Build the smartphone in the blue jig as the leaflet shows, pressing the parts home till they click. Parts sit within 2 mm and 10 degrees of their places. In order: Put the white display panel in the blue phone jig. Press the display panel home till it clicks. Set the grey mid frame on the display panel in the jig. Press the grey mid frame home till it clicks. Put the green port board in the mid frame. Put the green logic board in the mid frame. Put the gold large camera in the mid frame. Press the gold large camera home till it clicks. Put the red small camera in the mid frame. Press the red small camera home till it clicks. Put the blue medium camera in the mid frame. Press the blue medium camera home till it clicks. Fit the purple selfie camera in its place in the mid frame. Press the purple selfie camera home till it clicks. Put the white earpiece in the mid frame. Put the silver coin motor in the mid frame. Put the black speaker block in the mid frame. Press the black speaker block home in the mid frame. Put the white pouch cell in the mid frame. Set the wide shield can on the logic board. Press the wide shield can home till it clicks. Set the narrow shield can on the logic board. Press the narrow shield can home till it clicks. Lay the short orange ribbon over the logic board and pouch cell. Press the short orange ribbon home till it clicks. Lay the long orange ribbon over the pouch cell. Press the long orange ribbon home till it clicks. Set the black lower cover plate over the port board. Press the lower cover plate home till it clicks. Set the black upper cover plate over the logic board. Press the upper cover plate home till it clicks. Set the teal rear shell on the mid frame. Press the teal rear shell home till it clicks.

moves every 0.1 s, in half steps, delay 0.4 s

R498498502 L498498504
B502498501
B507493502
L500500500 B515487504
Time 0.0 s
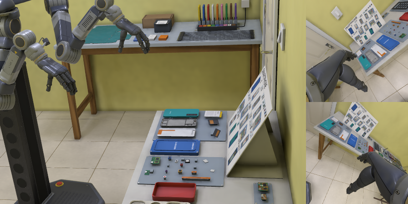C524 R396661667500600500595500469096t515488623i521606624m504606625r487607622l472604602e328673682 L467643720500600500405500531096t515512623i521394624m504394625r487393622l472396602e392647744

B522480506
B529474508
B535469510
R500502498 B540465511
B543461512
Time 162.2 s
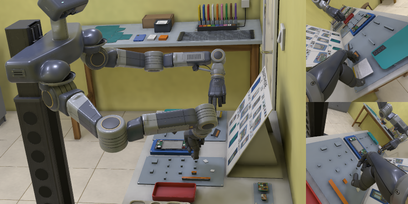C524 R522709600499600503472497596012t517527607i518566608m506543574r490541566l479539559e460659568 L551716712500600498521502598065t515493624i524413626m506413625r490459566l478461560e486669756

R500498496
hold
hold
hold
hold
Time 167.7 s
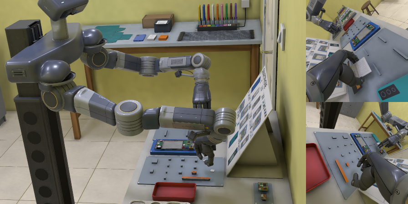C524 R528709591499600502461498592012t517527607i518566608m506543574r490541566l479539559e468655578 L530712684507600497519501598055t515488624i524418625m506418625r490457556l478459551e479678761

L437502420498498494500e515502472
L437504420498498494500
L441506426498498494500
L452510438498498496500
L465510457498498496500
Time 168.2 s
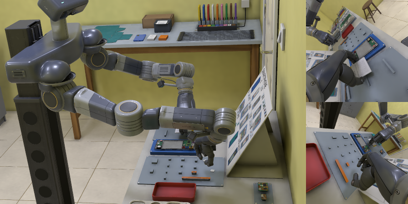C524 R528709591499600502461498592012t517527607i518566608m506543574r490541566l479539559e468655578 L513712661511599497517501599055t515488624i524418625m506418625r490457556l478459551e482681755

L481508479
L492504494
L496502500
hold
hold
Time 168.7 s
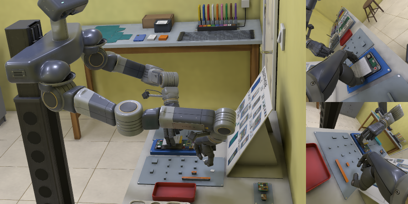C524 R528709591499600502461498592012t517527607i518566608m506543574r490541566l479539559e468655578 L502715647515599496515501599055t515488624i524418625m506418625r490457556l478459551e484683747

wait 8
L500500502
hold
hold
hold
L498500500
L500502500502502498500
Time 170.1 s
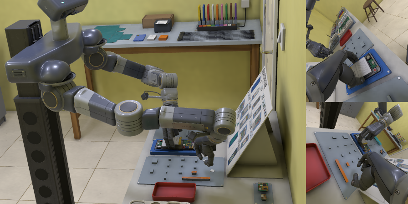C524 R528709591499600502461498592012t517527607i518566608m506543574r490541566l479539559e468655578 L502716646515599496515502599055t515488624i524418625m506418625r490457556l478459551e484683747

L500504500
L498504502
L498504502
L498504502t500485499i500507500m500508499
Lt500495500i500502500m500503500
Lt500501500i500499500m500499500
